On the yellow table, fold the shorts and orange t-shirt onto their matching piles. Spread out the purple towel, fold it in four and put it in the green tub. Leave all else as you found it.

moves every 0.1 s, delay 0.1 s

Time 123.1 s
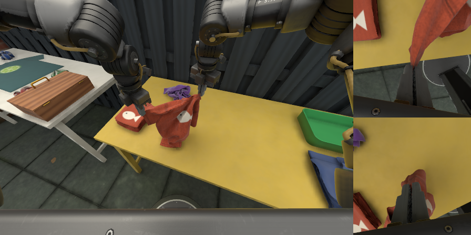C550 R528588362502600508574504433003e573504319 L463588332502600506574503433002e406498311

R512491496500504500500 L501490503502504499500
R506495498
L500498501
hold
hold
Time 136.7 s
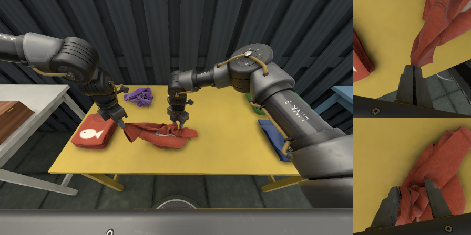C550 R500640354500600500576500435040e549541330 L438606329500600500577500436002e385512308

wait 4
R502496500500501500500
R504491500500503500500
R506484500500506500500
R508480499500508499500
R511479499500509499500
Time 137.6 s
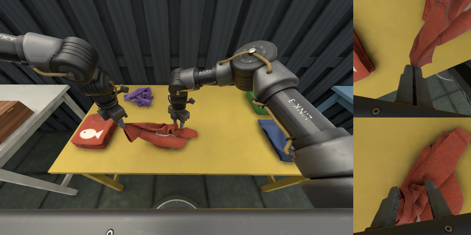C550 R501637354500600500574500433040e551539330 L438606329500600500577500436002e385512308

R512482499500511500500e513485499
R514490499500512500500
R515496500500513500500
R517500499499513500500
R517500499499513500500
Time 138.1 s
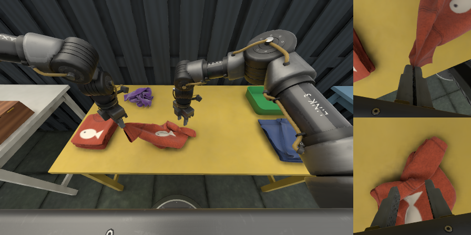C550 R507630353500600501560500420040e558534330 L438606329500600500577500436002e385512308

R518500498500514500500
R519501498500514500500
R520502497500514500500
R520502497500514500500
R521502497500514500500
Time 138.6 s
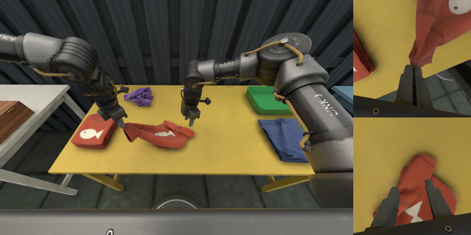C550 R516630353500600500540500408040e567535330 L438606329500600500577500436002e385512308

R522503497500514500500
R523504496500515500500
R523504496500515500500
R522504496500514500500
R520504497500513500500
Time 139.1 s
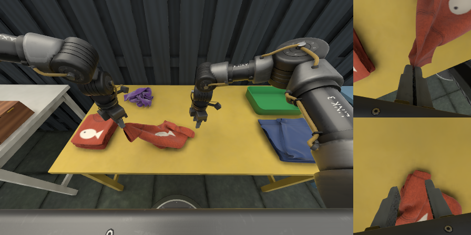C550 R527632351500600500516500401040e578537330 L438606329500600500577500436002e385512308

R516504497500510500500
R512503498500507500500
R506502498
hold
hold
